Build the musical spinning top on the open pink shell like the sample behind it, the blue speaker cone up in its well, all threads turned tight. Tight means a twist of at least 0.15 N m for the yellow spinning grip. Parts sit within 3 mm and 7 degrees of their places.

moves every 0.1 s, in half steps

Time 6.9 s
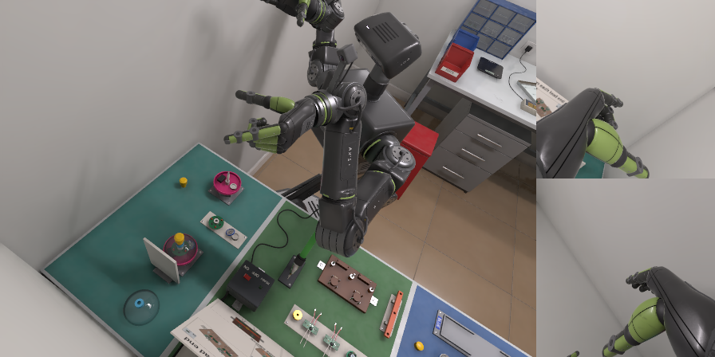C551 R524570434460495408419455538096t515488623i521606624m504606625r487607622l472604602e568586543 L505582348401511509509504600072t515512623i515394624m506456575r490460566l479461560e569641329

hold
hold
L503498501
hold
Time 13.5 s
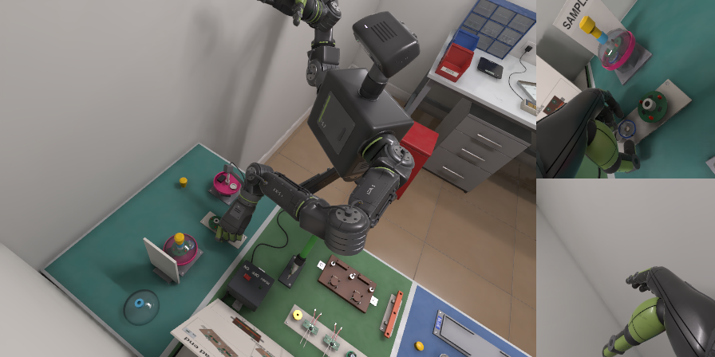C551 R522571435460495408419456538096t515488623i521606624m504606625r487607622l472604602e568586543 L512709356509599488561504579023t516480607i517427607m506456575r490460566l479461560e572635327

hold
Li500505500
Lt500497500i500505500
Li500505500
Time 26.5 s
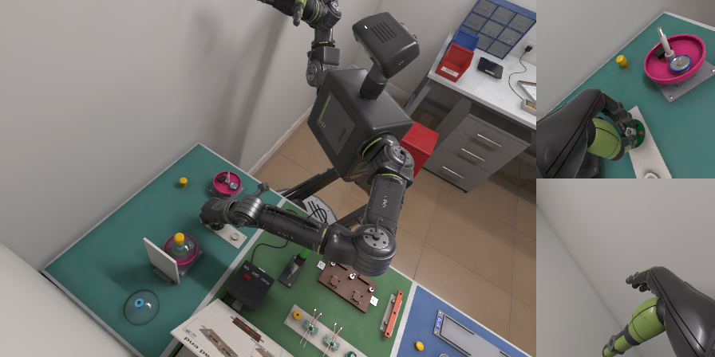C551 R522571435460495408419456538096t515488623i521606624m504606625r487607622l472604602e568587543 L501704364501600498582498443007t515468624i524446625m506446625r490460561l479461555e586638318

hold
L501498502r500499497l500499498
hold
L501498502
Lr500499499l500499499
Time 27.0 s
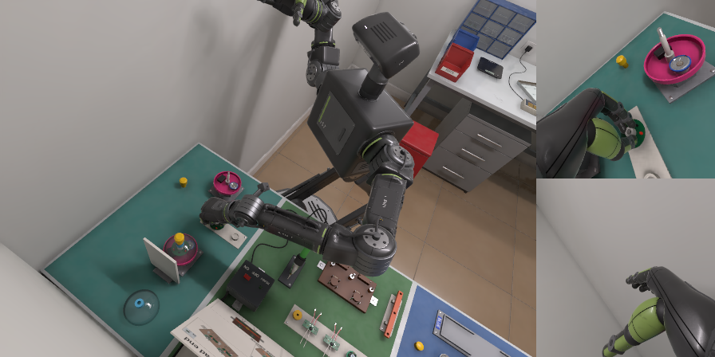C551 R522571435460495408419456538096t515488623i521606624m504606625r487607622l472604602e568587543 L501704364501600498582498443007t515469624i524446625m506446625r490459557l478459552e586638318

hold
hold
L501490502r499499499l500499499
L501478502
L502456503
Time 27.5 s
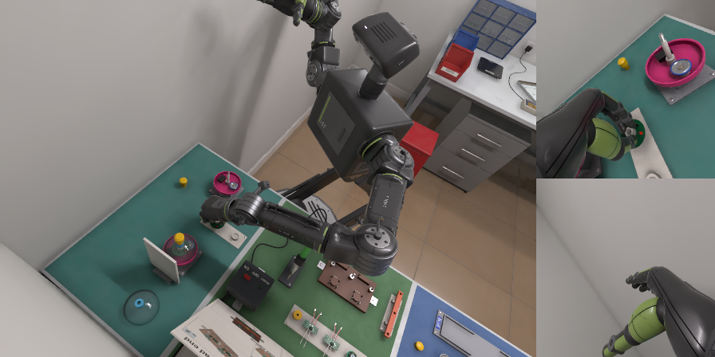C551 R522571435460495408419456538096t515488623i521606624m504606625r487607622l472604602e568587543 L501701364501600498582498443007t515469624i524446625m506446625r490458556l478458551e586638318

L502436508
L504422523
L505416538
L509422557503498501500e492454514
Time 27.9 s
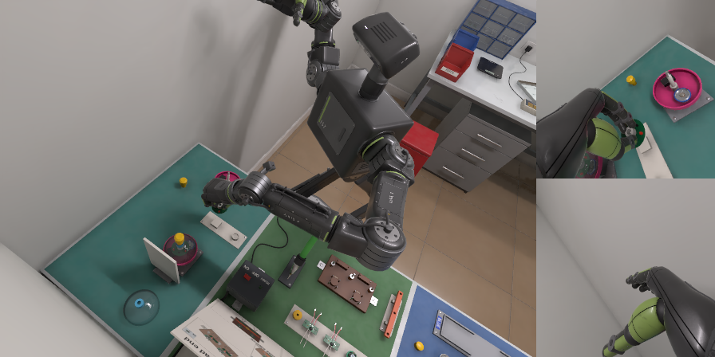C551 R522571435460495408419456538096t515488623i521606624m504606625r487607622l472604602e568587543 L501685370500600498583498444007t515469624i524446625m506446625r490458556l478458551e587631319

L513434573
L515450585
L517466589502500499500
L515484585
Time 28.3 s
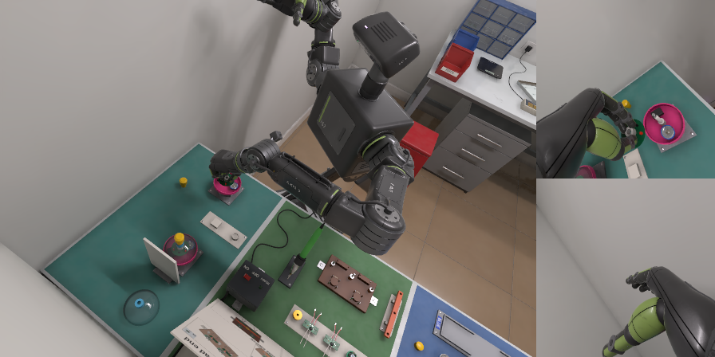C551 R522571435460495408419456538096t515488623i521606624m504606625r487607622l472604602e568586543 L504676388500600499583499445007t515469624i524446625m506446625r490458556l478458551e582623323

L514500575e472476527
L509516550
L505520522503500501500
L503516505
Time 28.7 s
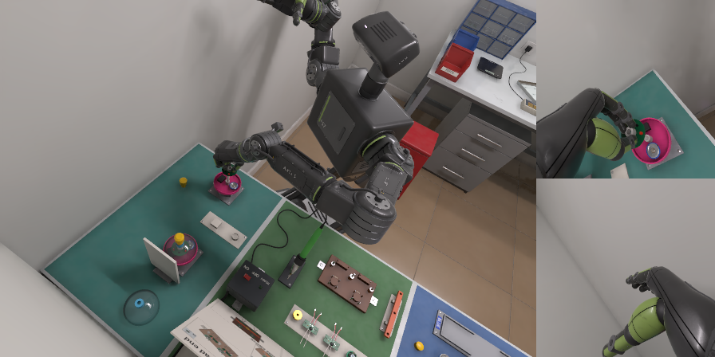C551 R522571435460495408419456538096t515488623i521606624m504606625r487607622l472604602e568586543 L506679397500600500583500445007t515469624i524446625m506446625r490458556l478458551e577620328

hold
hold
hold
L501510502497498502500
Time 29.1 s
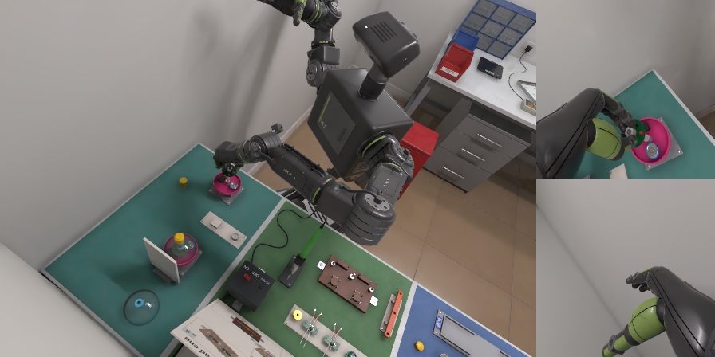C551 R522571435460495408419456538096t515488623i521606624m504606625r487607622l472604602e568586543 L506680397500600500584500445007t515469624i524446625m506446625r490458556l478458551e577621327

L499522503495498503500
L500524504495500503500
L501522502
L502526499500500500500
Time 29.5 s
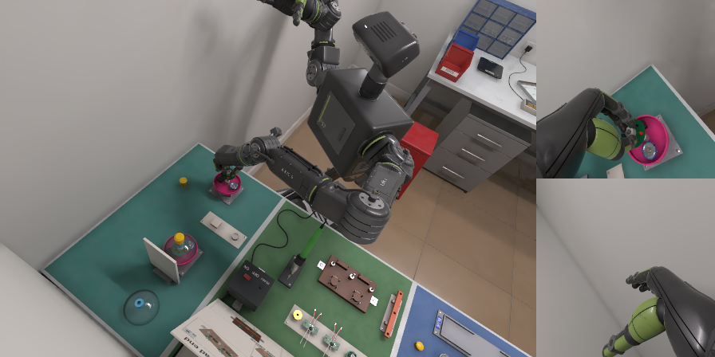C551 R522571435460495408419456538096t515488623i521606624m504606625r487607622l472604602e568586543 L505685398498600497584500446007t515469624i524446625m506446625r490458556l478458551e575622328

L502532499
L502536499e494512501
L503534501e494510501
L502524499
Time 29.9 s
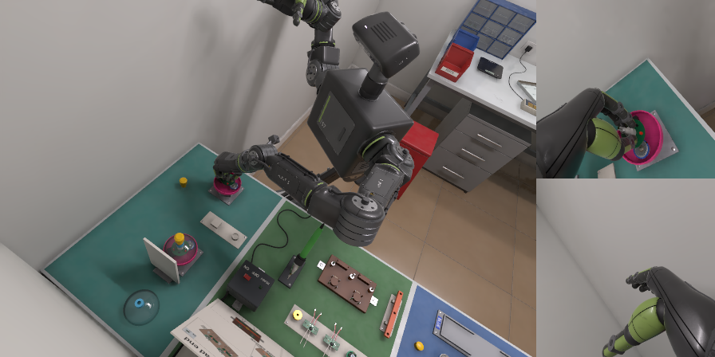C551 R522570435460495408419456538096t515488623i521606624m504606625r487607622l472604602e568586543 L505693398498600497584500446007t515469624i524446625m506446625r490458556l478458551e574625328

L502514499
L502506499
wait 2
Lt500490497i499505498m500505497r500499500
Lt500497499i500502499m500502499
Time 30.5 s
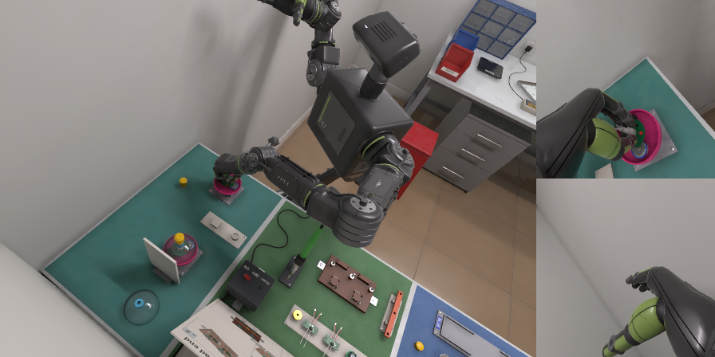C551 R522571435460495408419456538096t515488623i521606624m504606625r487607622l472604602e568586543 L505694398498600497584500446007t515469624i524446625m506446625r490458556l478458551e574626328

L502500499t500501500i500499500m500499500r500501500
Lt500503500i500497500m500497500r500501500
Lt500505500i500495500m500495500
Lt500506500i500489500m500489500r500501504l501502504
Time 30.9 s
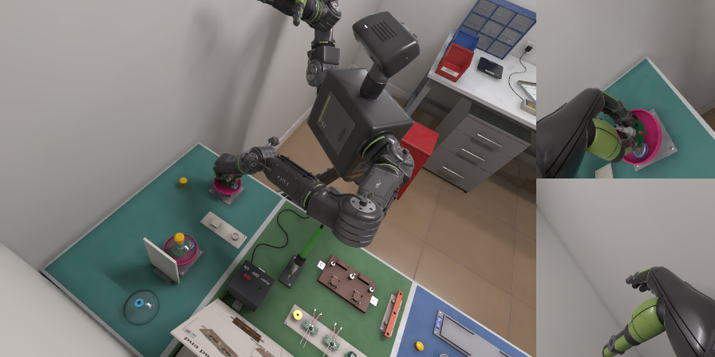C551 R522571435460495408419456538096t515488623i521606624m504606625r487607622l472604602e568586543 L505694398498600497584500446015t515472624i524442625m506442625r490458556l478458551e574626328

Lt500506500i500488500m500490500l500501503
Lt500505500i500489500m500494500r500501507l501502505
Lt500504500m500499500l500501503
L500498500t500496500i499500500m500501500r500500505l501501505
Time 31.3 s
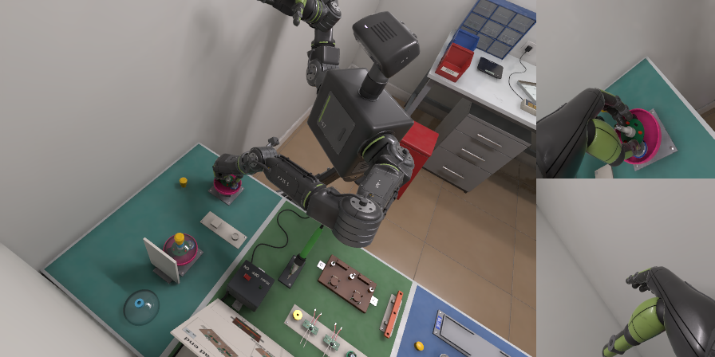C551 R522571435460495408419456538096t515488623i521606624m504606625r487607622l472604602e568586543 L505694398498600497584500446030t515477624i524430625m506434625r490460563l478461556e574626328

L500494500t501489499i499505500m500504499r500500501l501500502
L500488500t501488499i499507500r500499498l501499499
L500480500t501490498i500505499m500503499r500500497l501500497
L500466500t499504501i501498500m500498501r500500502l500501502
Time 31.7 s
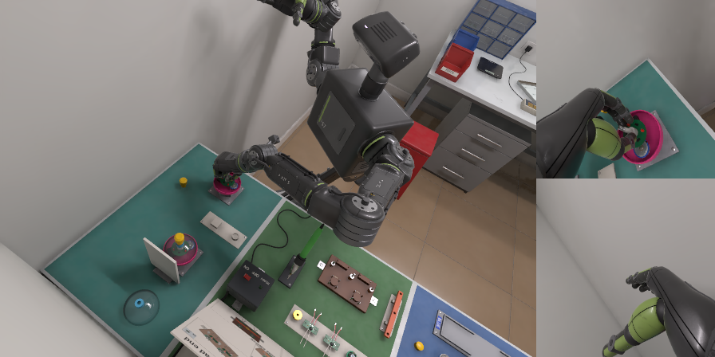C551 R522571435460495408419456538096t515488623i521606624m504606625r487607622l472604602e568586543 L505691398498600497584500446013t516465623i523437624m506438624r490459562l479460556e574625328

L502456499t499506502i501498501r500501503l500501503
L502456499m500497501r500500502l500500502
L500462500r500500501l500500501
L500478500r500500501
